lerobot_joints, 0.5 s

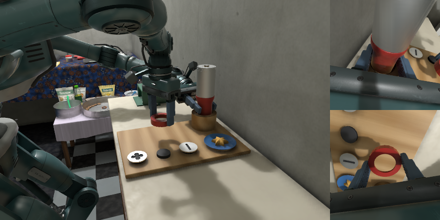R joints 105 35 -115 107 -82 71 -137, 434 -138 79, 0 0 -100, -41 91 0, 64. L joints 66 11 -81 53 -31 38 -89, 587 -119 81, 13 -96 -25, -99 -14 0, 47. Torso joints 345. Base. Camera 265 -712 352, 28 88 -39, 95 -31 -3
{"right_j1.pos": 105.0, "right_j2.pos": 35.4, "right_j3.pos": -114.8, "right_j4.pos": 106.6, "right_j5.pos": -82.3, "right_j6.pos": 71.3, "right_j7.pos": -137.1, "right_grip.pos": 58, "left_j1.pos": 66.0, "left_j2.pos": 10.6, "left_j3.pos": -81.4, "left_j4.pos": 53.3, "left_j5.pos": -31.4, "left_j6.pos": 38.4, "left_j7.pos": -89.0, "left_grip.pos": 43, "t1.pos": 345.1, "forward.pos": 0.0, "left.pos": 0.0, "turn_left.pos": 0.0}

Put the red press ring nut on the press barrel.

{"right_j1.pos": 114.7, "right_j2.pos": 32.1, "right_j3.pos": -108.3, "right_j4.pos": 95.2, "right_j5.pos": -69.3, "right_j6.pos": 84.0, "right_j7.pos": -145.7, "right_grip.pos": 53, "left_j1.pos": 66.2, "left_j2.pos": 10.6, "left_j3.pos": -81.6, "left_j4.pos": 53.4, "left_j5.pos": -31.4, "left_j6.pos": 38.3, "left_j7.pos": -88.5, "left_grip.pos": 35, "t1.pos": 343.4, "forward.pos": 0.0, "left.pos": 0.0, "turn_left.pos": 0.0}
